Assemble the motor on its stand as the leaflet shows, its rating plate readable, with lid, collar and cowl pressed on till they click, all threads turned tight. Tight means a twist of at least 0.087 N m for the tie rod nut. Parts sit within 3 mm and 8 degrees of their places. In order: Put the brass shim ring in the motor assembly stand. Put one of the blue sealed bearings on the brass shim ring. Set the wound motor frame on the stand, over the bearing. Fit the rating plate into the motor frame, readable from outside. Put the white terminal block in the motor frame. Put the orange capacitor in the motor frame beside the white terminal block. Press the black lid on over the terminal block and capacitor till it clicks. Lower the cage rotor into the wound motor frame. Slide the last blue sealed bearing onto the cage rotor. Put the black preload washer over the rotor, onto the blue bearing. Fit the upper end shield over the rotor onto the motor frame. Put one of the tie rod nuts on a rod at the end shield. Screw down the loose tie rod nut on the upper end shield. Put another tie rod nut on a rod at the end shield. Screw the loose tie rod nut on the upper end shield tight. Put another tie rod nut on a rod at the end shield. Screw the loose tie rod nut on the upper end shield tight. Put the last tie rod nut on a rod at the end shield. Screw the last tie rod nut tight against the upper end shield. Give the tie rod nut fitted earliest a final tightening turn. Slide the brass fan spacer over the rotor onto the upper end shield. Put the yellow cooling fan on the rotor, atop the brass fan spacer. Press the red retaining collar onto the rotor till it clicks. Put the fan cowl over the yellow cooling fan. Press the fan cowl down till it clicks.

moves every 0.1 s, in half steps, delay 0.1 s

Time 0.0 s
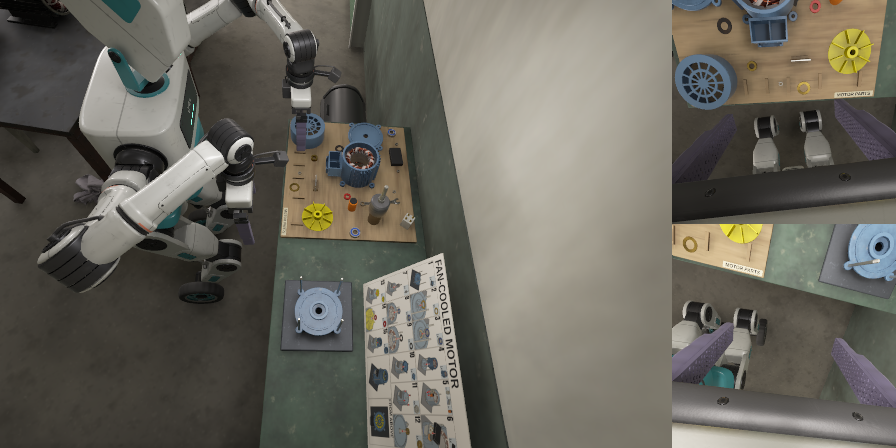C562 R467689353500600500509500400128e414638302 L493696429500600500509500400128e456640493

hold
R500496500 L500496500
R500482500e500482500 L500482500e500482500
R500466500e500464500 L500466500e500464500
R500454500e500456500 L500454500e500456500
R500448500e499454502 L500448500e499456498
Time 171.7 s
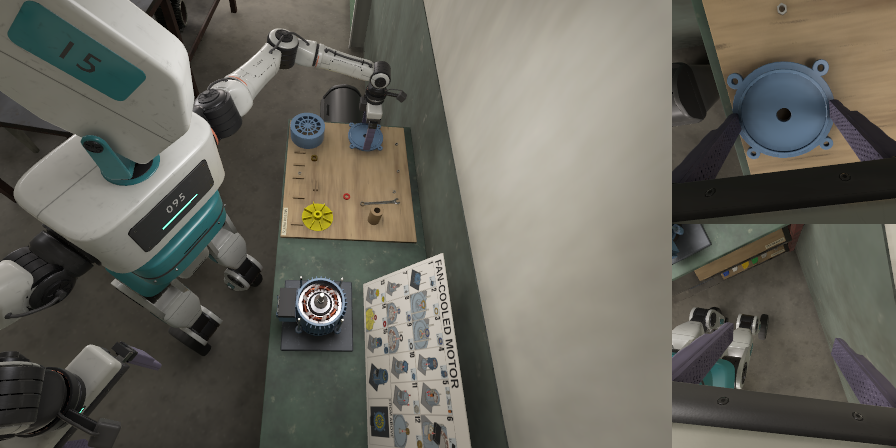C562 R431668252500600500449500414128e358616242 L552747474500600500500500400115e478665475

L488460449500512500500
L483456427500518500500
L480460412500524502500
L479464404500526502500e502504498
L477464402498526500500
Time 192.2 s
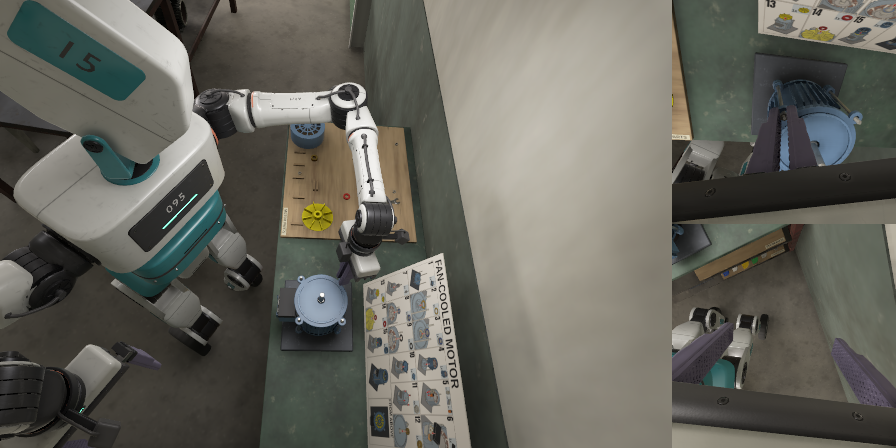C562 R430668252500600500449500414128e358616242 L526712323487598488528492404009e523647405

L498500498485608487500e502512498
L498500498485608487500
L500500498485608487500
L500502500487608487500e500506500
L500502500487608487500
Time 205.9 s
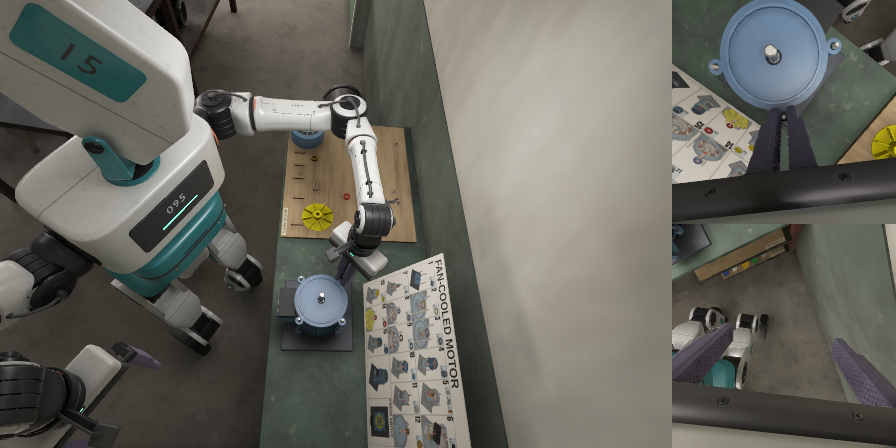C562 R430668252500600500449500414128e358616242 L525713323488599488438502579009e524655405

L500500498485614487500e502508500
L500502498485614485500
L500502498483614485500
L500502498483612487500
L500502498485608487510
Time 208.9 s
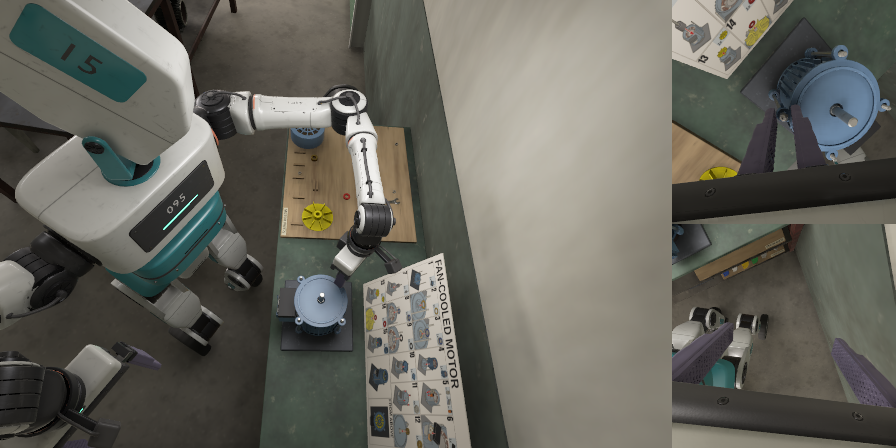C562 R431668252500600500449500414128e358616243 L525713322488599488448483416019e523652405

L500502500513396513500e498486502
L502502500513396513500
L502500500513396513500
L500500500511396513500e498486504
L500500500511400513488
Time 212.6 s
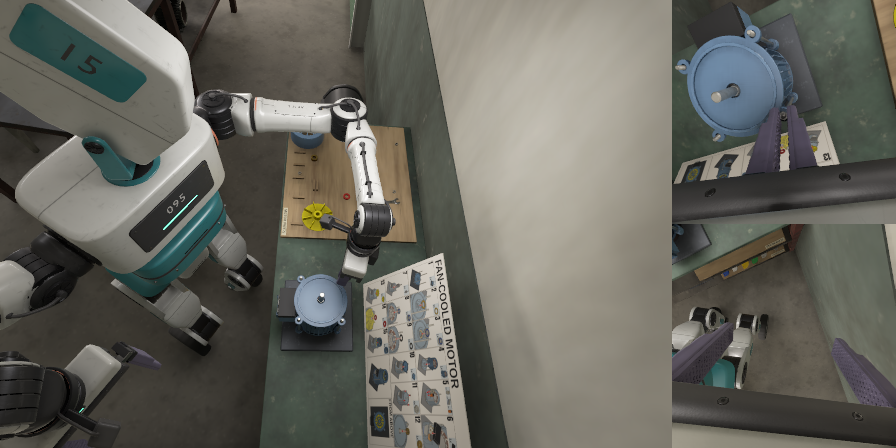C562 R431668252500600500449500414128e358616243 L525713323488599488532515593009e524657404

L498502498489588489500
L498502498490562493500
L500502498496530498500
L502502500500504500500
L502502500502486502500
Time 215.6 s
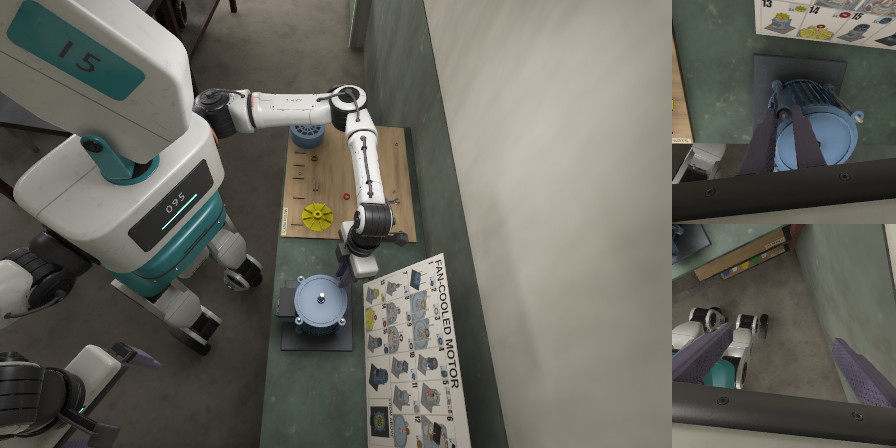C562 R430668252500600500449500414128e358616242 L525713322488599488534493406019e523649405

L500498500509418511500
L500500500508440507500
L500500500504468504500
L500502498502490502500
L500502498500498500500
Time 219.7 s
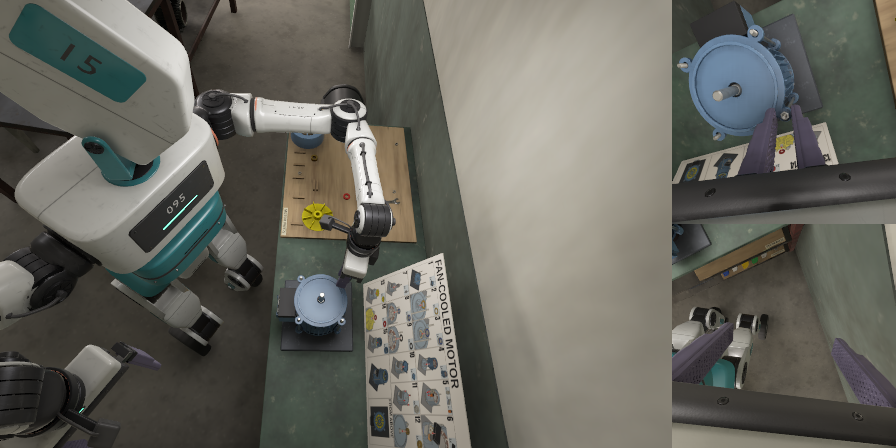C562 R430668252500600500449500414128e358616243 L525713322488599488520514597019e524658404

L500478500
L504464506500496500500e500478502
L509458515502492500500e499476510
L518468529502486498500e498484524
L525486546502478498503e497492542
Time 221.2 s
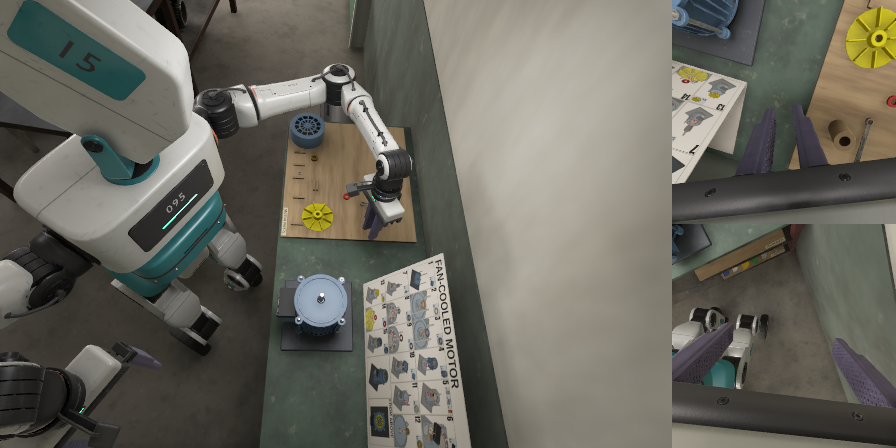C562 R431668252500600500449500414128e357616242 L546716360498599489457509590022e517658436

L539530571506466500500
L539530571506466500500
L537530571504464500500e484500531
L537528573504464500500
L537528573504466500500
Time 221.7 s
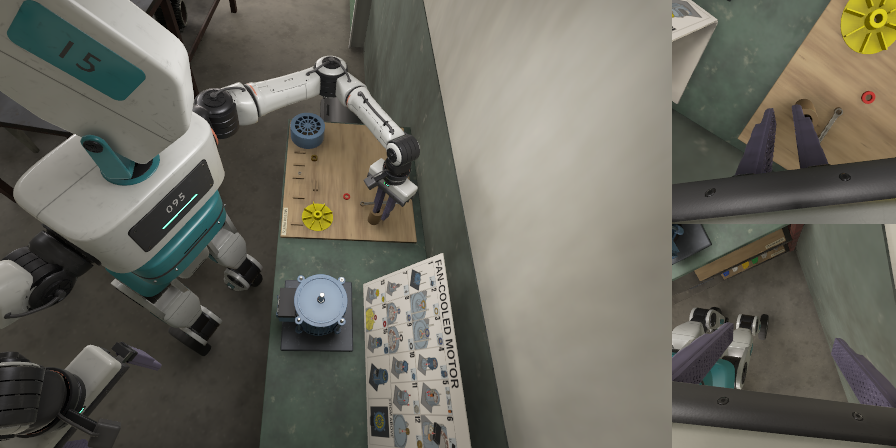C562 R431668252500600500449500414128e357616242 L557724380501600493429505570022e512660446

L537532571504466500500
L537532571504464500500
L537532573504464502500
L539534571504466502500
L537536569504466500500
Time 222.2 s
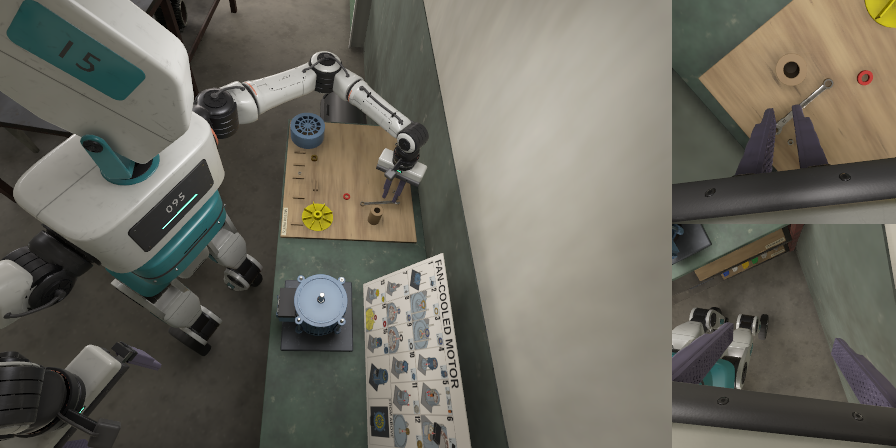C562 R430668252500600500449500414128e357616242 L567733401501600497409502542022e509662450

L532532560504470500500
L524524550502476500500
L516516533502484500500
L511510519502490500500
L506504506
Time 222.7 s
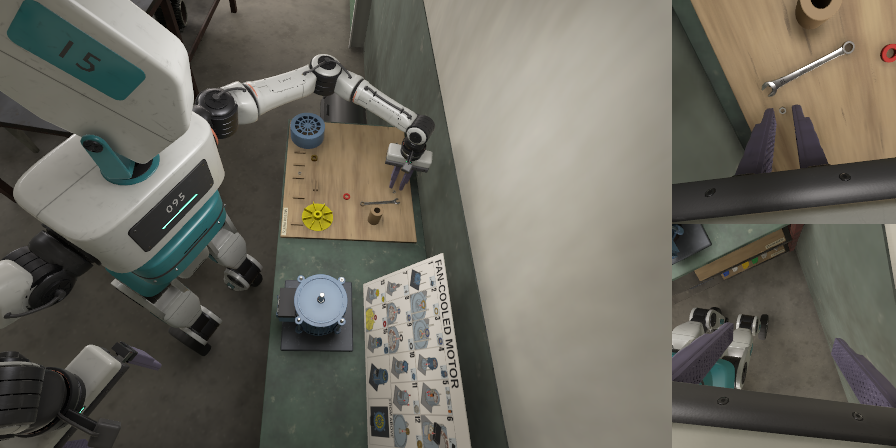C562 R431668252500600500449500414128e357616242 L575741416500600500402500517022e508664450

hold
hold
L500510502
L500522502500502500500
L500536502500504500500e502502496
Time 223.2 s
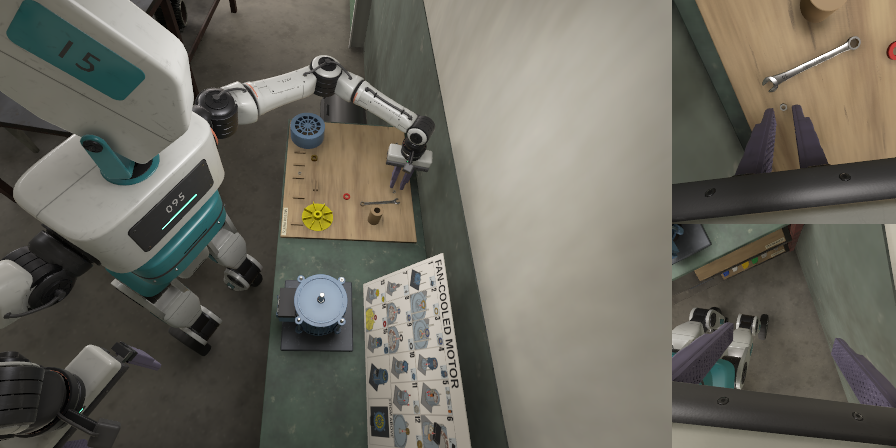C562 R430668252500600500449500414128e358616242 L575743417500600500401500516022e509664450

L500542502
L500534500500502500500
L500524500
hold
L500502500
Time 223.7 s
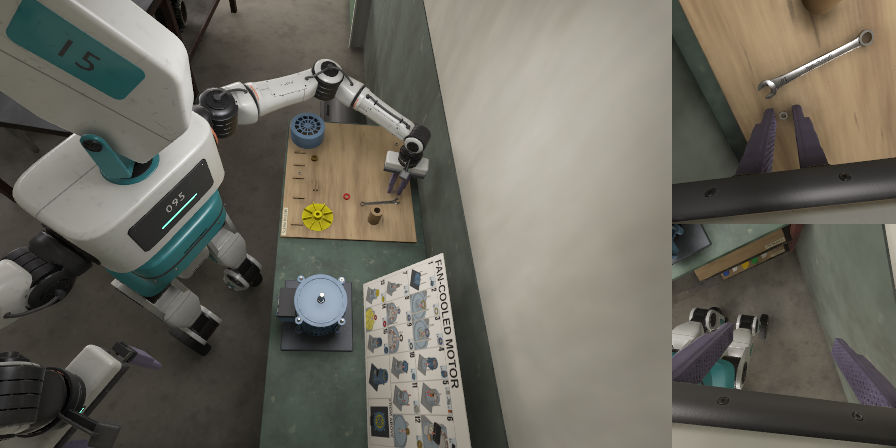C562 R431668252500600500449500414128e357615242 L575751417500600500402500518022e510666449

hold
hold
L500500500500500500486
hold
hold
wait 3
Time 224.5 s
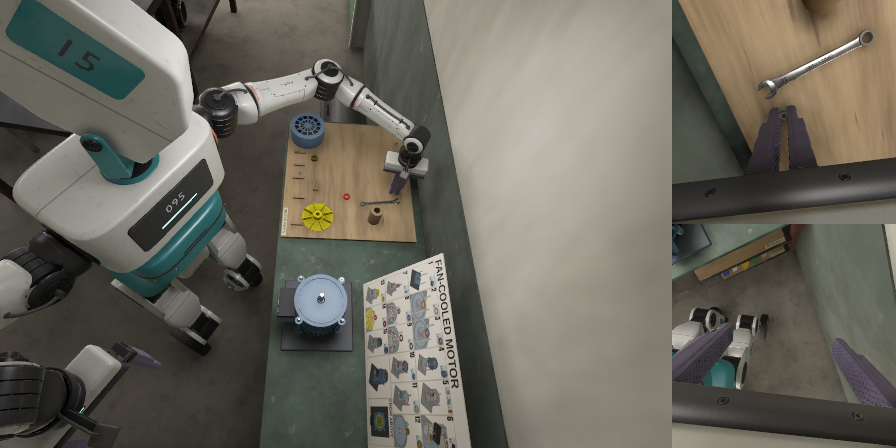C562 R431668252500600500449500414128e357615242 L575751417500600500402500518009e510666449

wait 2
L500488500
L498474498
L495458492500498500500
L489444483500496500500
L479440464500494500500
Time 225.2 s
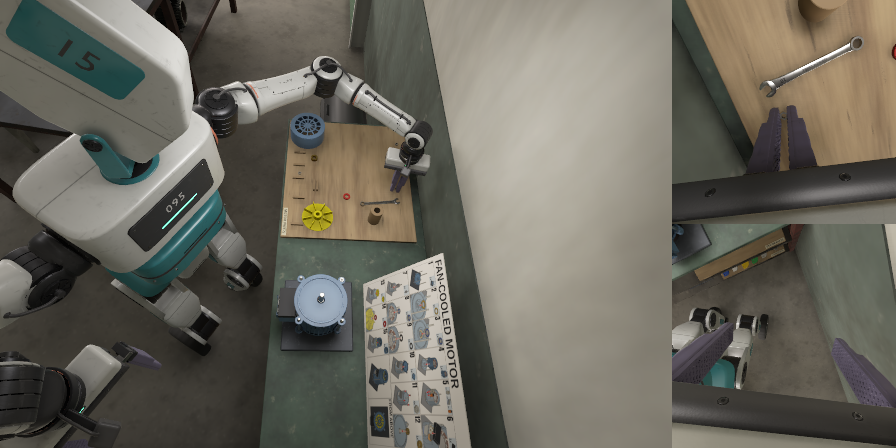C562 R431668252500600500449500414128e357615242 L575744416500600500401500517009e509665450

L466444445500492500500
L457452431500488500500
L452460420500486502500
L448466416500486502500e513488485
L448466414500486500500
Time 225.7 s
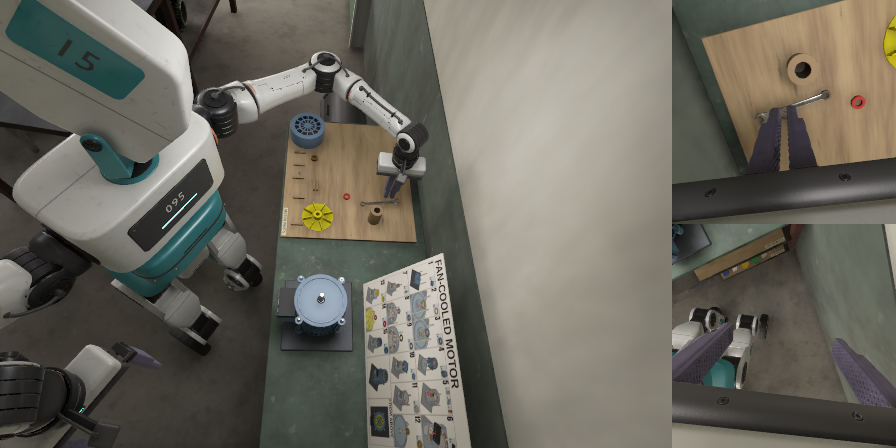C562 R430668252500600500449500414128e358615242 L565731401500600500400500508009e509662450

L446466416500486502500
L446466416500486502500
L446466416500486502500
L448466416498486502500e523486456
L448466414498486500500e524482452
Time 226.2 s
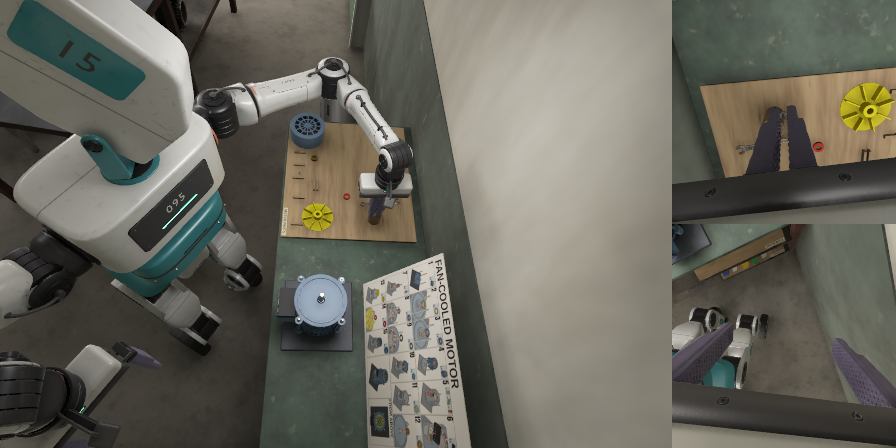C562 R431668252500600500449500414128e358616242 L549721374500600501400500493009e514659442

L446466416500486500500
L446466416500486502500
L448464414500484502500
L448466414500484502500
L448466416498486500500e513474429
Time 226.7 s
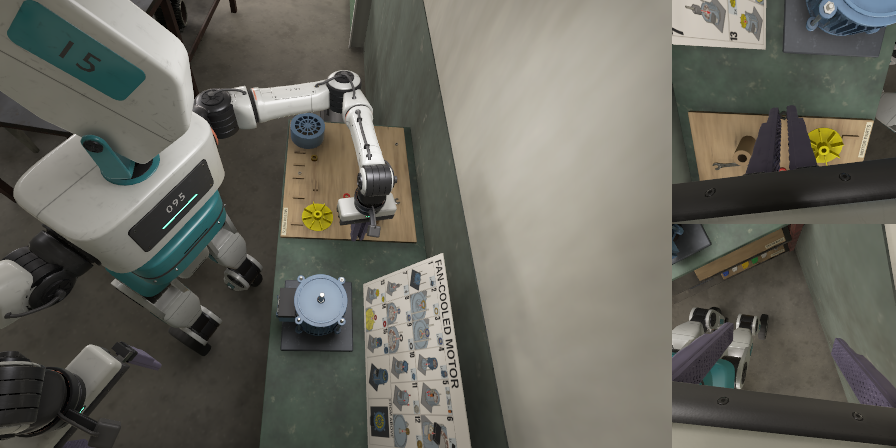C562 R431668252500600500449500414128e358616242 L534711351500600501402500479009e521655426

L448466416498486500500
L446466416500486502500
L446466414500486502500
L448466416498486500500
L448472416498486500500
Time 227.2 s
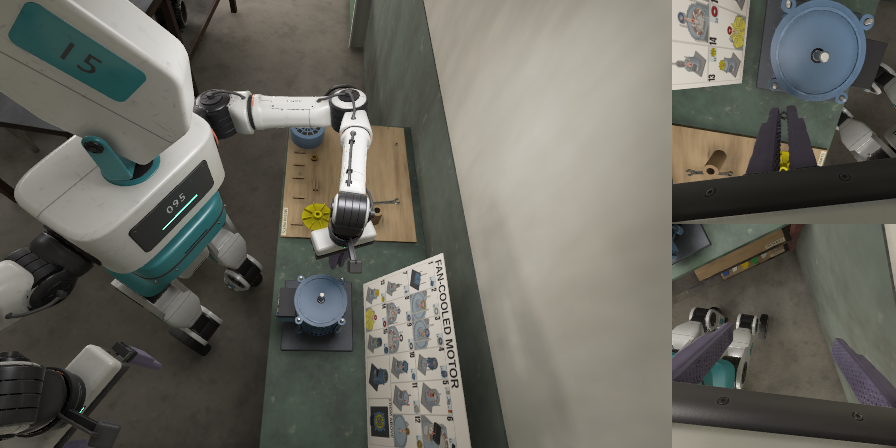C562 R431668252500600500449500414128e358616243 L519701327500600501406500466009e523648403

L448480414498486500500
L448496414500486500500e478482416
L448510416500486500500
L455520429498488500500
L464526443498490500500
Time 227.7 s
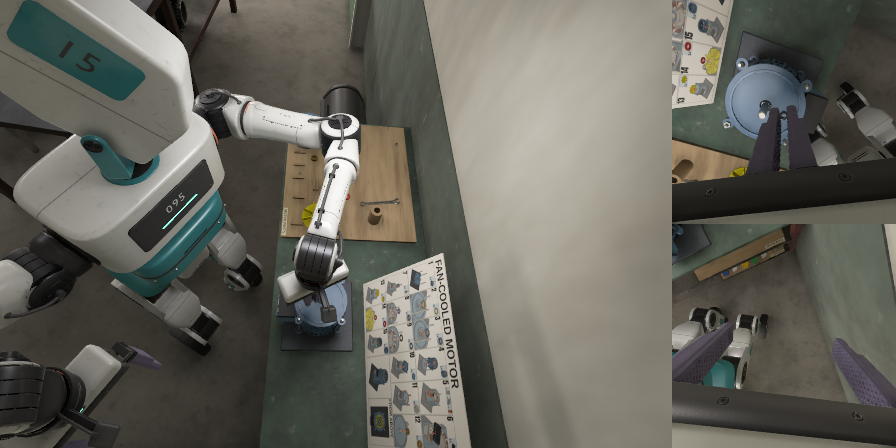C562 R430668252500600500449500414128e358616243 L504699304500600501412500453009e518644378

L477522462498494500500
L487514479
L497506492
L498502498
hold
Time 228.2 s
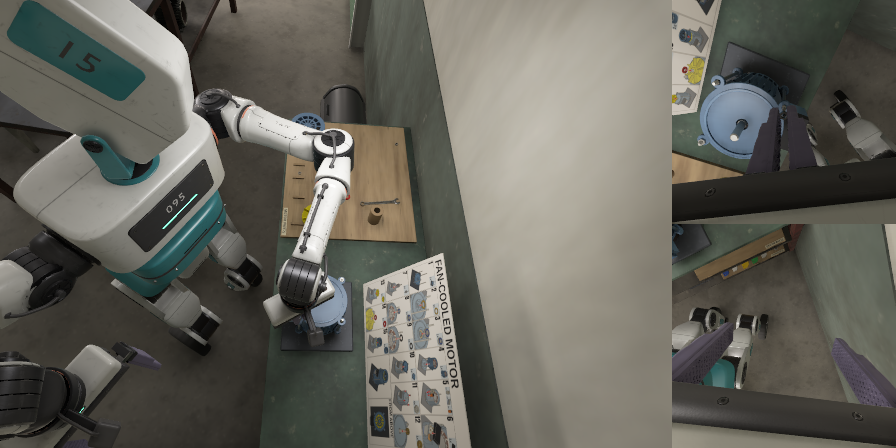C562 R430668252500600500449500414128e358616242 L500704296500600500413500450009e514646369

hold
hold
L500508500
L500516502
L500524504
L500528504
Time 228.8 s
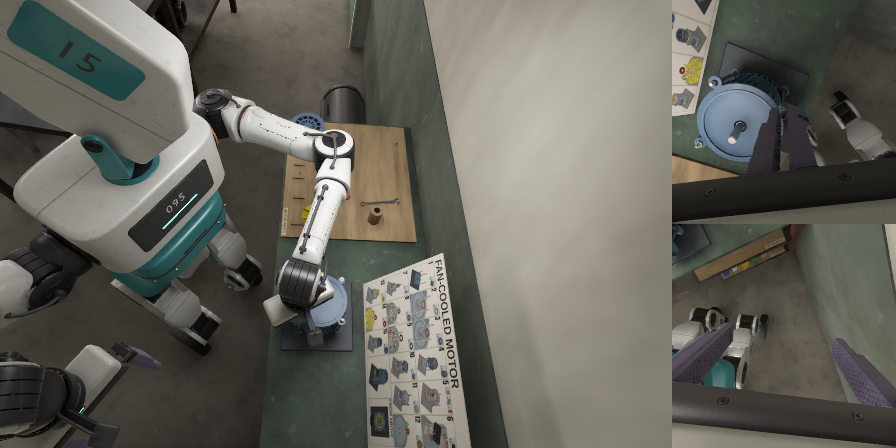C562 R431668252500600500449500414128e358616242 L500706296500600500413500450009e514647370

L500528502
L500524500
L500516500
L500508500500498500500
L500504500
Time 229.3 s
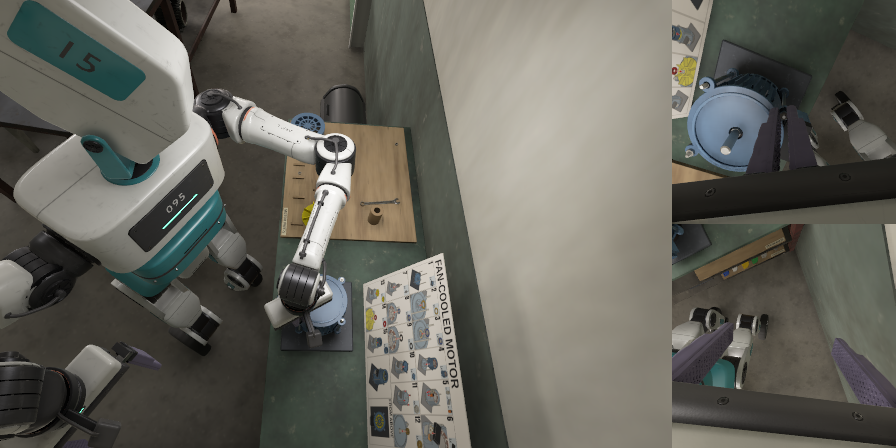C562 R431668252500600500449500414128e358616242 L500712297500600500414500450009e515651370

hold
hold
L500500500
hold
hold
hold
L500500500500500500510
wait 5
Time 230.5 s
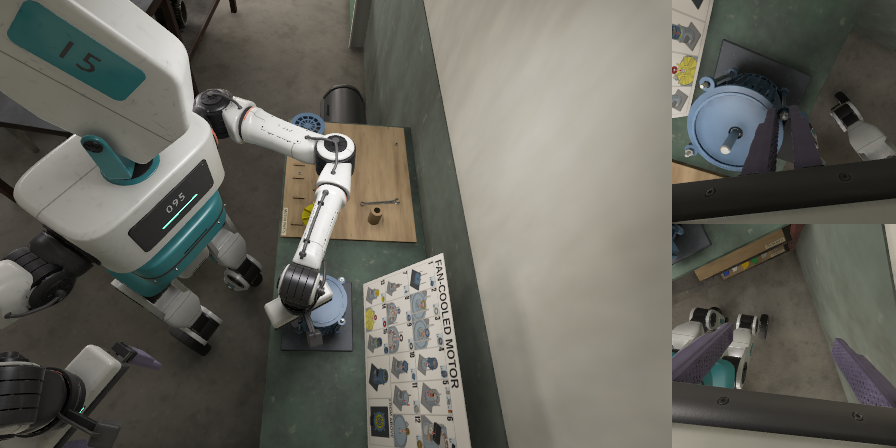C562 R431668252500600500449500414128e358616242 L500712297500600500414500449019e515651370

L500500500502500498500
L500502500509500493500
L500502500515500485488
L500500498515498483500
L500498498513498485500
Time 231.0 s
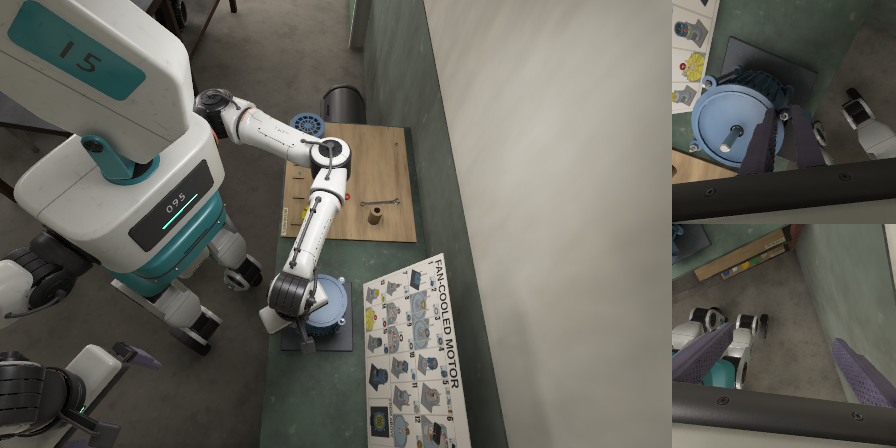C562 R431668252500600500449500414128e358616242 L500712297507599508414510449019e513649366

L500498500507502492500
L498498500502508500500
L498500500502520502500
L500500500506540504500
L500500500509570509500
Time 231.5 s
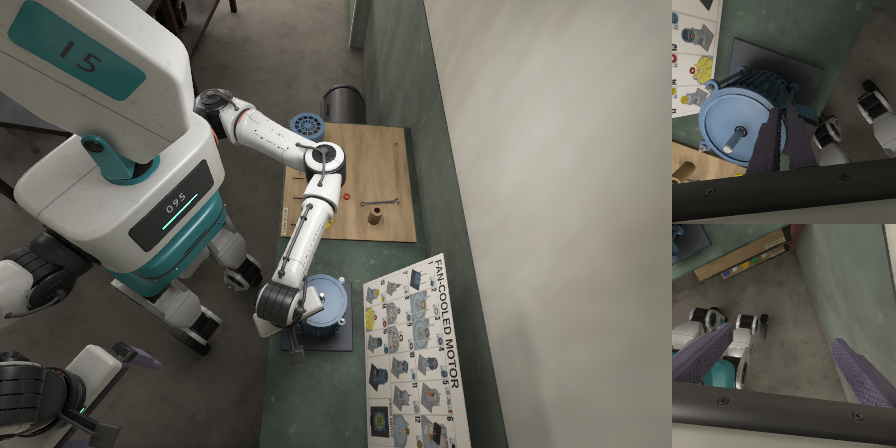C562 R431668252500600500449500414128e358616242 L500712297512598512410516460009e510648362

L500500500511594513500e500496500
L500500500513602513500
L500500500513602513500
L500500500513602513500
L500500500513604513500
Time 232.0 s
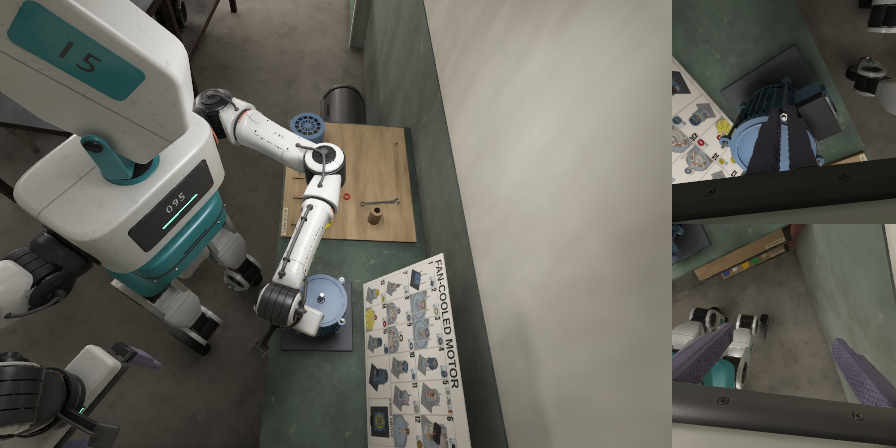C562 R430668252500600500449500414128e358616242 L500712297512598513408506539009e510649361

L500500500513604513500e500498502
L500500500513602513500
L500500500513602513500
L500500500513602513500
L500500500513602513500e500500500
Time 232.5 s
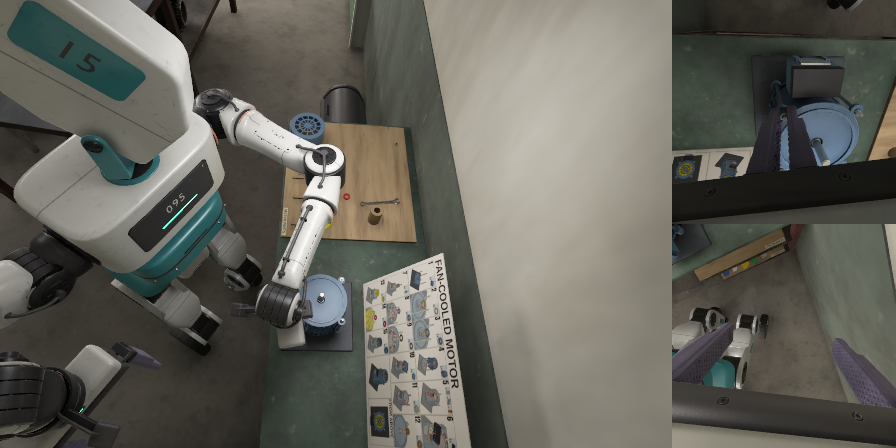C562 R430668252500600500449500414128e358616242 L500712297512598513492488599009e510650361

L500500500513604513500
L500500500513604513500
L500500500513602513500
L500500500513602513500e500500500
L500500500513596513510
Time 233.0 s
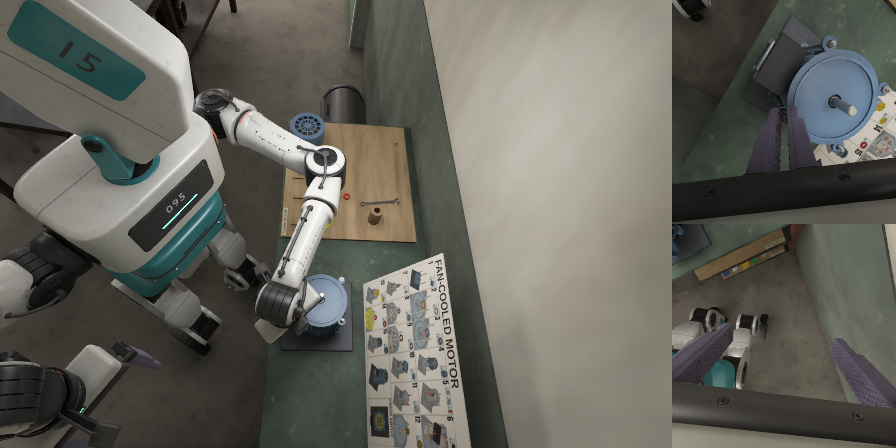C562 R431668252500600500449500414128e358616242 L500712297513598512579483559009e510651361

L500500500509576511500
L500500500506550506500
L500500500504522502500
L500500500500498500500
L500500500498480498500e498492498
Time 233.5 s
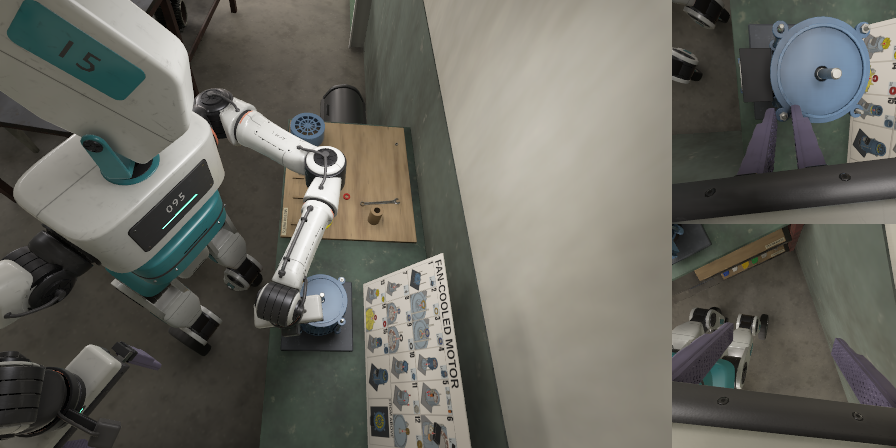C562 R431668252500600500449500414128e358616242 L500712297512598513598486513019e510651361

L500500500494460496500
L500500500491428491500
L500500500489404487500
L500500500489398487500e498498498
L500500500487396487500
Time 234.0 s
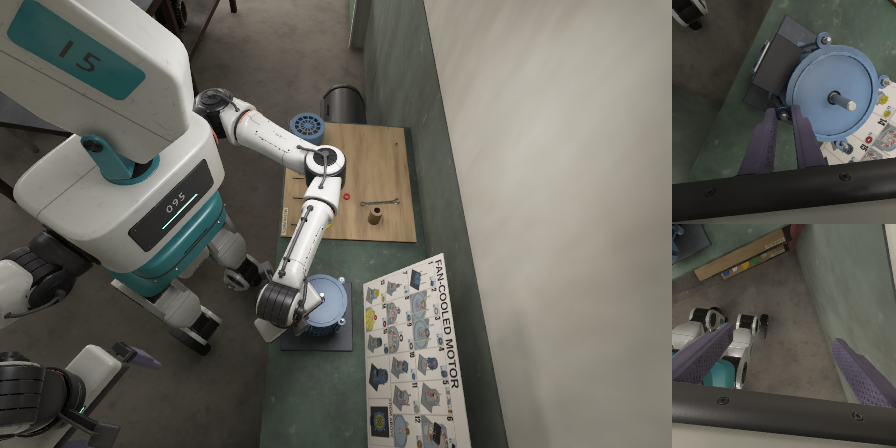C562 R431668252500600500449500414128e358616242 L500712297512598513571483568019e510650361

L500500500487396487500
L500500500487396487500e498492498
L500500500487396487500
L500500500487396487500
L500500500487396487500
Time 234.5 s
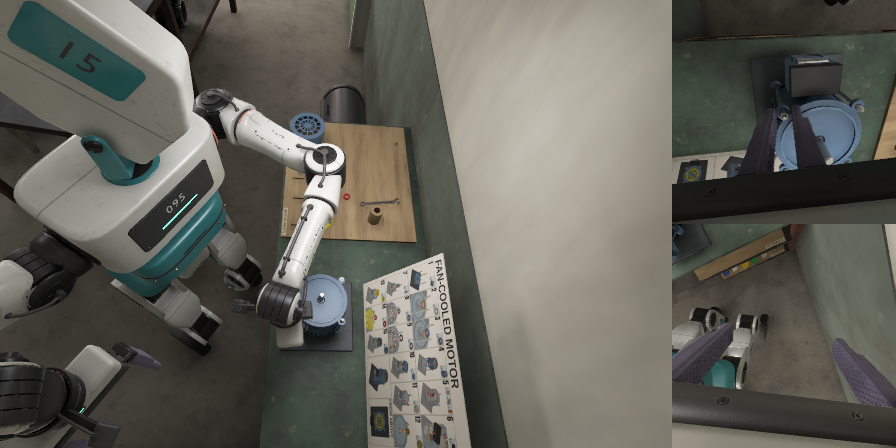C562 R430668252500600500449500414128e358616242 L500712297512599512479491597019e510649362

L500500500489396487500e498492500
L500500500489396487500
L500500500487394487500
L500500500487394487500
L500500500487396487500
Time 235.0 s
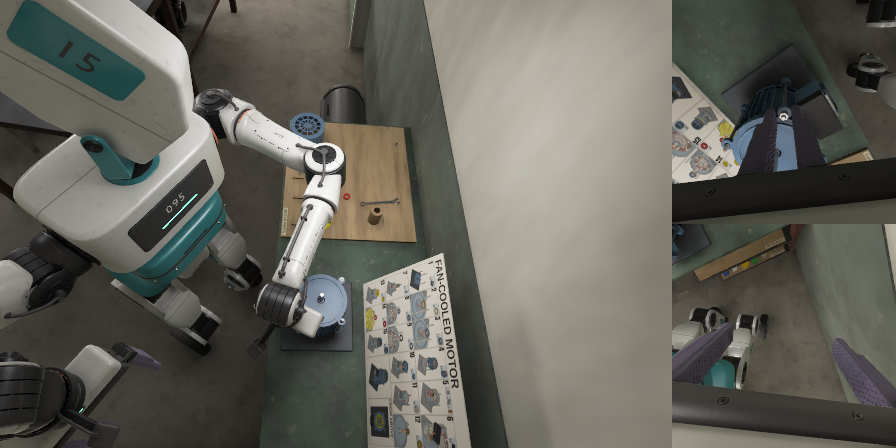C562 R430668252500600500449500414128e358616242 L500712297512599512406507534019e510649361

L498500500487396487500e498492498
L500500500487396487500
L500500500487396487500
L500500500487396487500
L500500500489396487500e498490502
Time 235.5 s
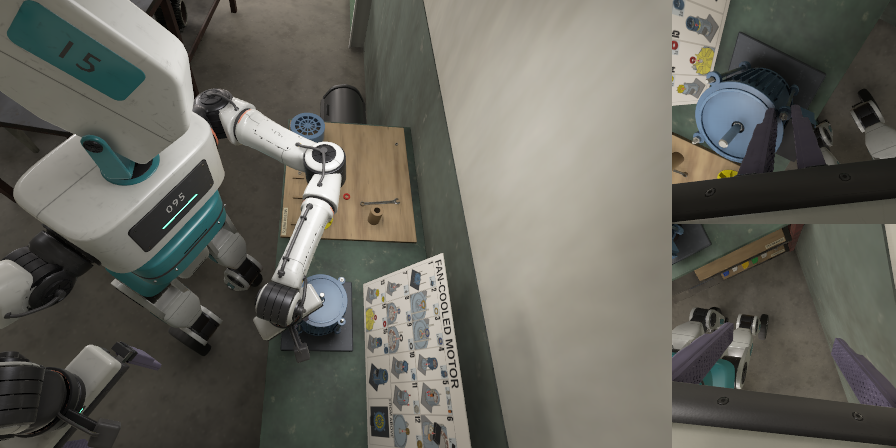C562 R430668252500600500449500414128e358616242 L500712297512599512417517447019e510648362

L500500500487396487500
L500500500487396487500
L500500500487396487500
L500500500487396487500
L500500500487404489488e500494500
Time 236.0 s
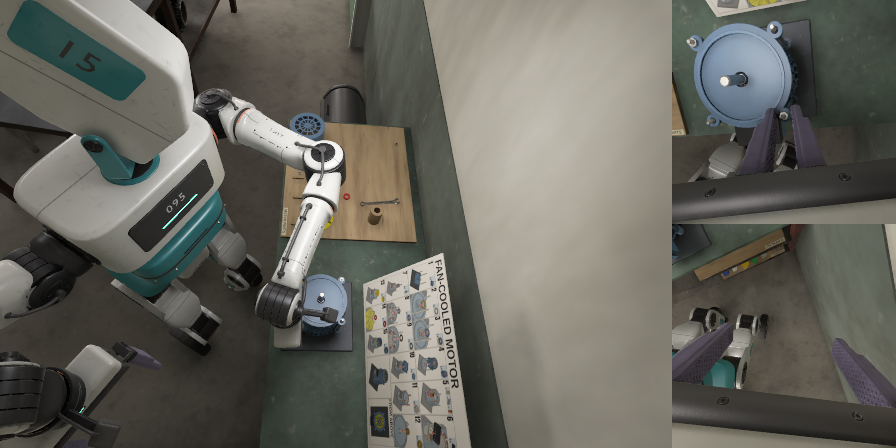C562 R431668252500600500449500414128e358616242 L500712297512598513513511401019e510647361

L500500500491424491500
L500500500494448494500
L500500500496474496500
hold
hold
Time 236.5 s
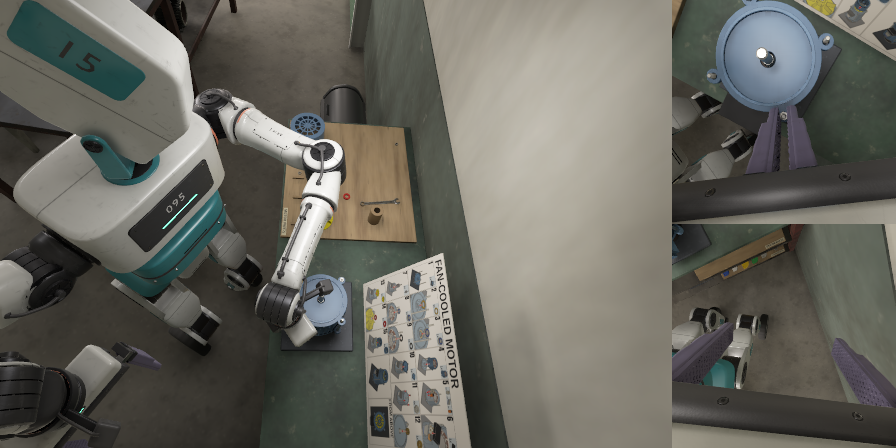C562 R431668252500600500449500414128e358616242 L500712297512598512561502421009e509646361

hold
hold
L500500500504520504500
L500500500506544506500
L500500500509574509500e500496502
L500500500513600513500
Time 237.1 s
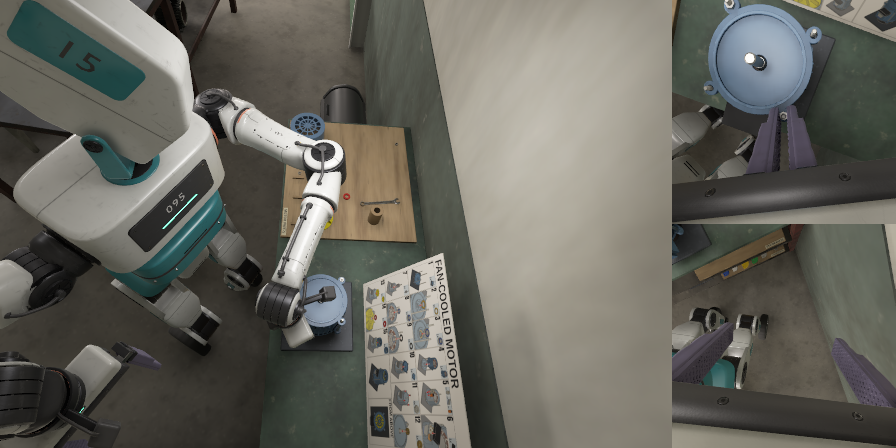C562 R431668252500600500449500414128e358616242 L500712297512599512547505412009e510647362

L500500500515610513500
L500500500515612515500
L500500500515614515500e500502500
L500500500515614513500
L500500500515612513500
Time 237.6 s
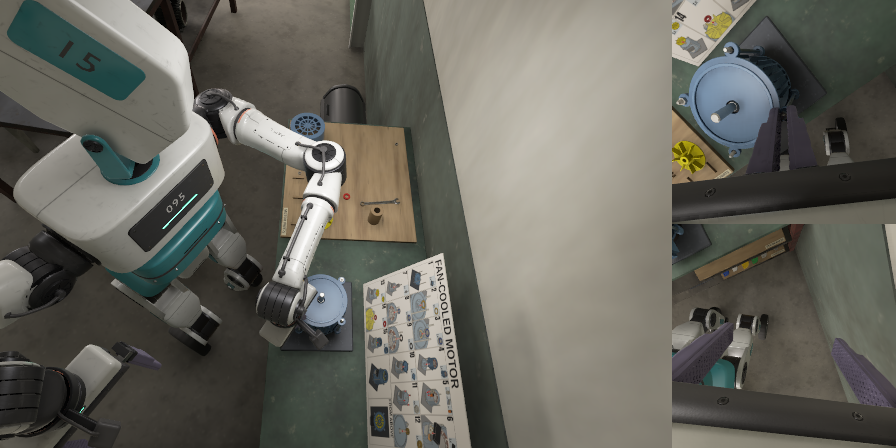C562 R431668252500600500449500414128e358616242 L500712297512599512439517423009e510647362

L500500500515612515500
L500500500515614515500e500502500
L500500500515614513500
L500500500515612513500
L500500500513612515500e500502498
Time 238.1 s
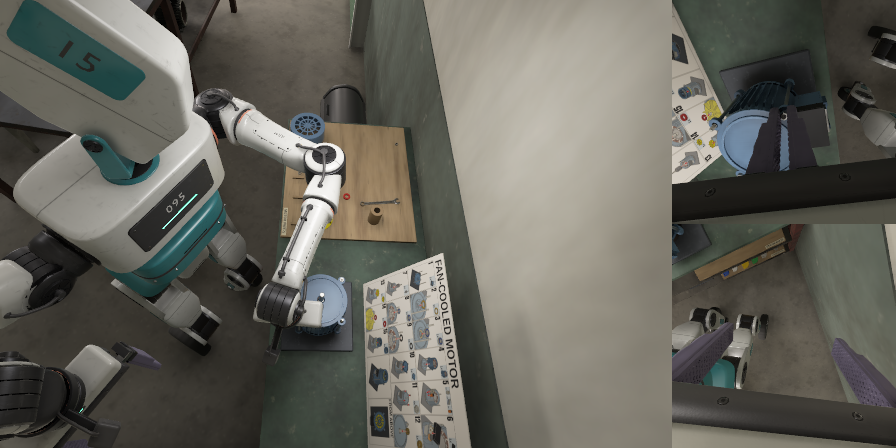C562 R431668252500600500449500414128e358616242 L500712297512598512401511510009e510649361

L500502500513614515500
L500500500513614513500
L500500500515614513500e498500498
L500500500515614515500
L500500500515612515500
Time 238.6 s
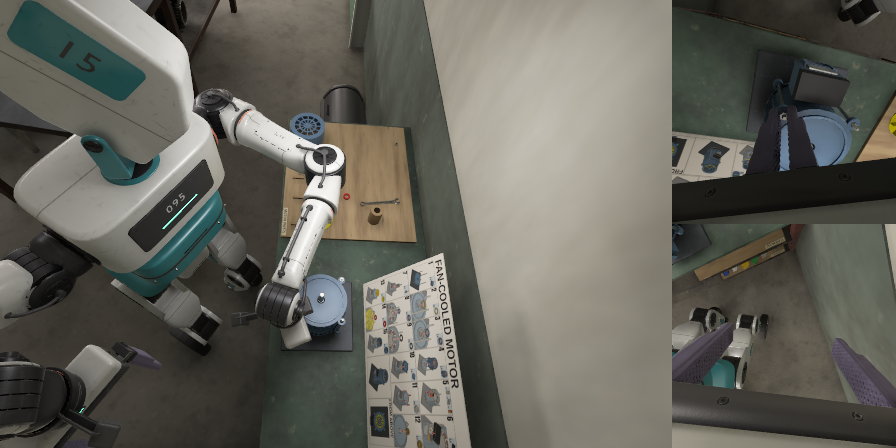C562 R431668252500600500449500414128e358616242 L500712297513598512463493593009e510650361

L500502500515612515500e500502500
L500502500515614515500
L500502500515614513500
L500502500515612513500e500500502
L500502500513608515510
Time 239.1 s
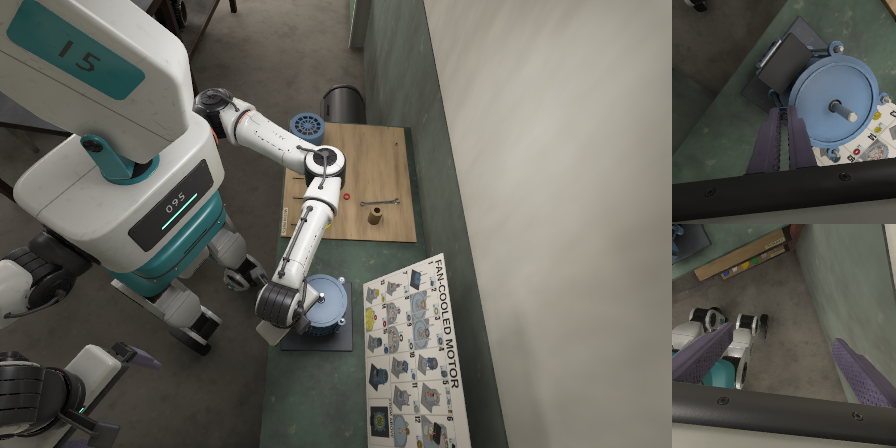C562 R431668252500600500449500414128e357616242 L500712297513598512573482566009e510651361

L500500500511588513500
L500500500507562509500
L500500500504530504500
L500500500502504500500
L500500500498486498500
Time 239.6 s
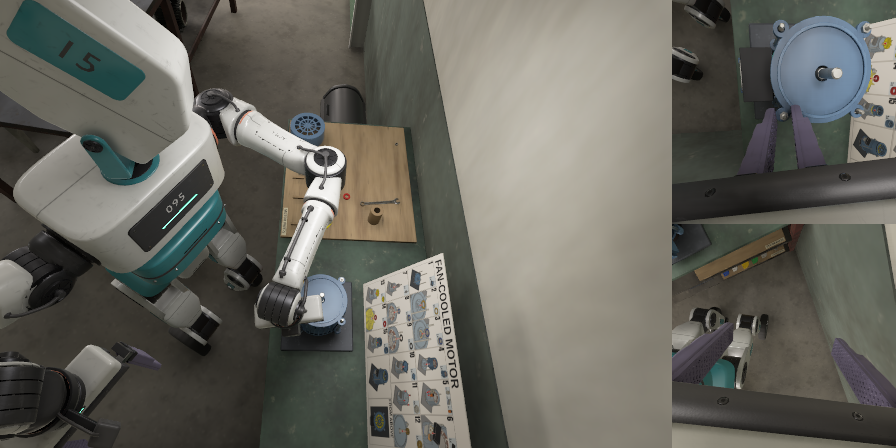C562 R430668252500600500449500414128e358616242 L500712297512599512598487513019e510651361

L500500500496468496500e500494502
L500500500493438491500
L500500500489410487500
L500500500487398487500e500496500
L500500500487396487500
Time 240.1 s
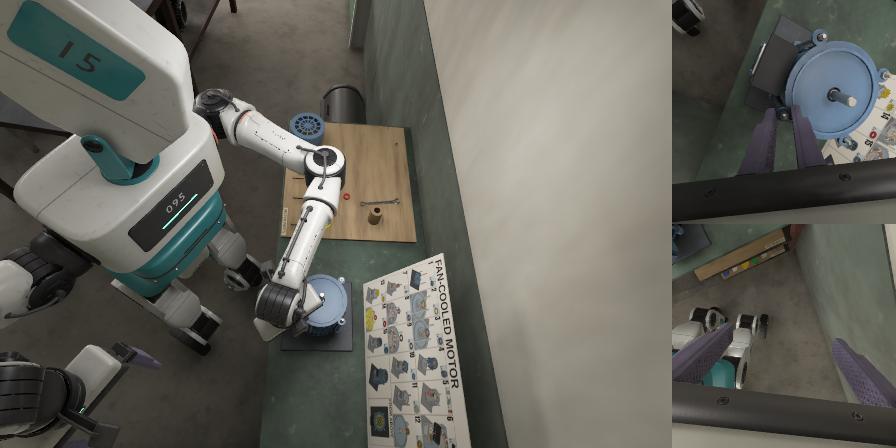C562 R430668252500600500449500414128e358616242 L500713297512598513575482563019e510651361

L500500500487396487500
L500500500487396487500e500494502
L500500500487396487500
L500500500487396487500
L500500500487396487500
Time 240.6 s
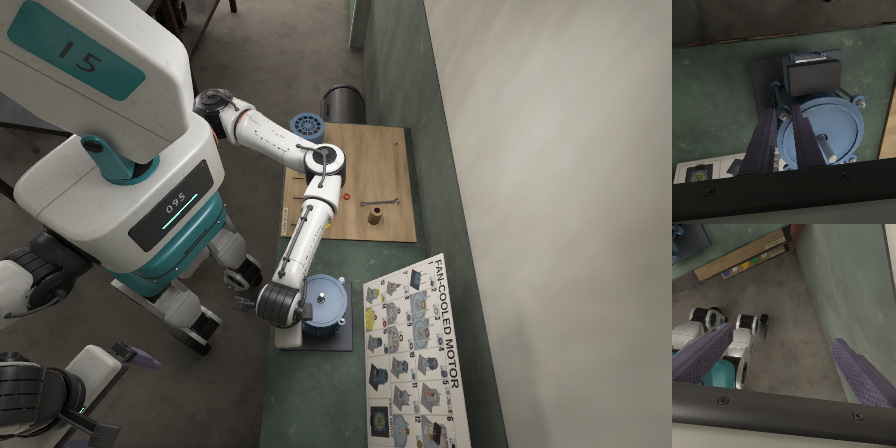C562 R430668252500600500449500414128e358616242 L500713297512598512485490598019e510649361

L500500500487394487500
L500500500487394487500e498492498
L500500500487396487500
L500500500487396487500
L500500500489396487500
